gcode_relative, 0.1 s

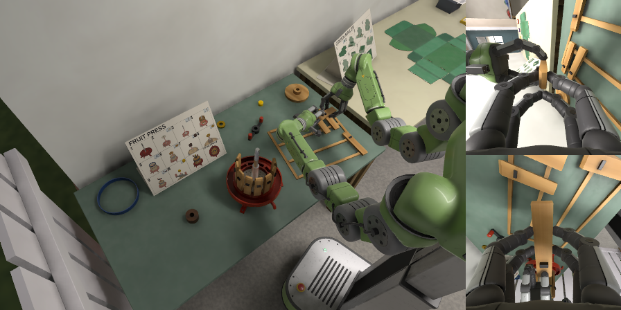R 475 -404 142, 12 34 -93, -99 12 -8, 25, tips 19 -21 146, 18 20 147, -18 21 146, -18 -21 146. L 500 -332 165, -8 -93 -36, 12 35 -93, 6, tips 19 10 146, 18 -12 147, -18 -6 145, -18 4 145. Base. Camera 201 627 1220, 36 -43 -83, -77 -63 0

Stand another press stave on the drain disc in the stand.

T1 G91 G1 X0.0 Y0.0 Z0.0 A0.0 B0.0 C0.0 S25.8
T1 M100 (index) 0.0 2.2 0.1
T1 M100 (middle) 0.0 2.2 0.1
T1 M100 (ring) 0.0 -2.2 0.1
T2 G91 G1 X0.2 Y1.3 Z0.3 A0.0 B0.0 C0.0 S0.0
